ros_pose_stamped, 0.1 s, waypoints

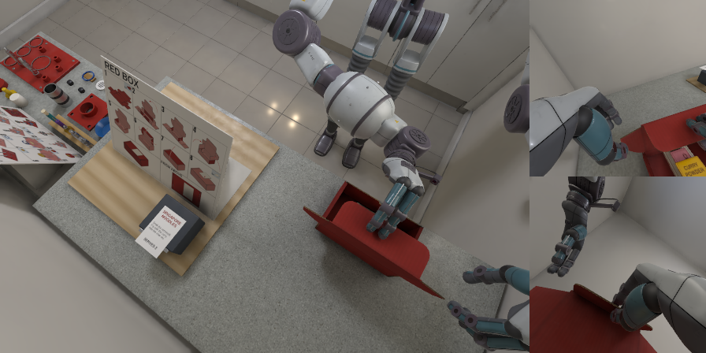R 782 123 1067, 96 -12 -27, 27 -4 96, 0, tips 22 47 153, 31 66 156, 5 67 156. L 838 291 1098, -7 -29 -95, -100 7 5, 40, tips 21 -28 153, 30 -88 155, 6 -88 154. Base. Camera 984 -33 1620, -32 -19 -93, -46 89 -2
right_pose: {position: {x: 0.7820, y: 0.1230, z: 1.0672}, orientation: {x: 0.598, y: 0.526, z: 0.402, w: 0.451}}
right_gripper: {position: 0.0000}
right_thumb: {thumb_x: 0.0220, thumb_y: 0.0469, thumb_z: 0.1529}
right_index: {index_x: 0.0310, index_y: 0.0660, index_z: 0.1558}
right_middle: {middle_x: 0.0052, middle_y: 0.0668, middle_z: 0.1557}
left_pose: {position: {x: 0.8382, y: 0.2913, z: 1.0976}, orientation: {x: 0.677, y: -0.720, z: 0.082, w: 0.127}}
left_gripper: {position: 0.0404}
left_thumb: {thumb_x: 0.0214, thumb_y: -0.0276, thumb_z: 0.1530}
left_index: {index_x: 0.0299, index_y: -0.0885, index_z: 0.1549}
left_middle: {middle_x: 0.0059, middle_y: -0.0884, middle_z: 0.1543}
base: {forward: 0.0000, left: 0.0000, turn_left: 0.000}

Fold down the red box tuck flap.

right_pose: {position: {x: 0.7803, y: 0.1221, z: 1.0852}, orientation: {x: 0.605, y: 0.531, z: 0.393, w: 0.445}}
right_gripper: {position: 0.0012}
right_thumb: {thumb_x: 0.0220, thumb_y: 0.0449, thumb_z: 0.1528}
right_index: {index_x: 0.0307, index_y: 0.0669, index_z: 0.1559}
right_middle: {middle_x: 0.0053, middle_y: 0.0677, middle_z: 0.1558}
left_pose: {position: {x: 0.8390, y: 0.2905, z: 1.0994}, orientation: {x: 0.680, y: -0.719, z: 0.078, w: 0.125}}
left_thumb: {thumb_x: 0.0216, thumb_y: -0.0270, thumb_z: 0.1524}
left_index: {index_x: 0.0299, index_y: -0.0886, index_z: 0.1551}
left_middle: {middle_x: 0.0059, middle_y: -0.0877, middle_z: 0.1545}
base: {forward: 0.0004, left: -0.0009, turn_left: 0.001}
